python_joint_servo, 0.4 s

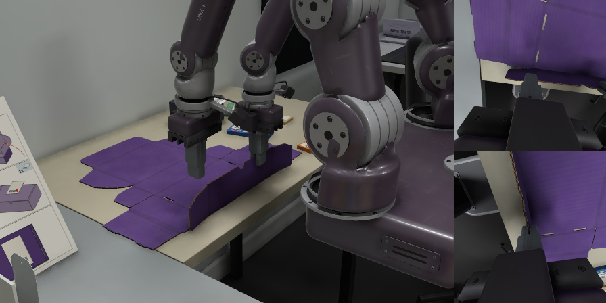R joints -22 20 30 103 0 27 -69, 384 -57 64, -1 0 -100, 100 1 -1, 3. L joints -8 13 23 115 6 24 2, 394 136 107, 7 -5 -100, 0 -100 5, 0. Torso joints 648. Base. Camera -216 809 543, 57 -72 -40, -79 -62 -1
right.servo_j([-0.387, 0.349, 0.529, 1.801, 0.003, 0.470, -1.196])
right.gripper.move(0.003)
left.servo_j([-0.132, 0.234, 0.408, 2.003, 0.100, 0.420, 0.043])
left.gripper.move(0.000)
torso.move(0.648)
base.move(0.000, 0.000, 0.000)

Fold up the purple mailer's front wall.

right.servo_j([-0.387, 0.353, 0.528, 1.797, 0.001, 0.471, -1.195])
right.gripper.move(0.000)
left.servo_j([-0.100, 0.056, 0.500, 2.205, 0.305, 0.313, -0.185])
